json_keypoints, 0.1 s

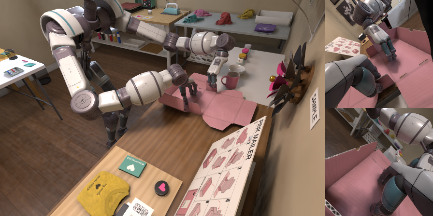R 769 -6 24, 22 2 -98, 2 100 2, 74, tips 21 10 153, 30 105 155, 6 105 155. L 871 126 62, 9 0 -100, 9 100 1, 0, tips 21 -46 153, 30 -65 154, 6 -65 154. Base. Camera 1052 -806 698, -38 64 -67, 88 47 -6
{"right": {"points": [742.6, -8.2, 141.4, 767.5, -53.1, 23.1, 769.6, 41.2, 25.4], "thumb": [21.5, 10.4, 152.8], "index": [30.1, 105.4, 154.9], "middle": [5.7, 105.0, 154.7]}, "left": {"points": [860.4, 126.2, 181.7, 872.3, 136.4, 62.3, 870.5, 116.5, 62.1], "thumb": [20.9, -45.7, 152.8], "index": [29.6, -64.9, 154.0], "middle": [5.6, -65.0, 154.1]}, "base": [0.0, 0.0, 0.000]}

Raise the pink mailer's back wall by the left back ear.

{"right": {"points": [743.2, -5.5, 131.2, 767.8, -54.2, 14.0, 770.3, 42.2, 14.1], "thumb": [21.3, 10.4, 153.8], "index": [30.9, 108.6, 155.2], "middle": [5.8, 105.2, 154.7]}, "left": {"points": [823.9, 129.1, 185.9, 854.9, 137.2, 69.8, 853.1, 116.9, 69.7], "thumb": [24.0, -67.1, 144.2], "index": [29.1, -51.9, 148.0], "middle": [6.7, -57.5, 150.7]}, "base": [0.1, 0.0, 0.000]}
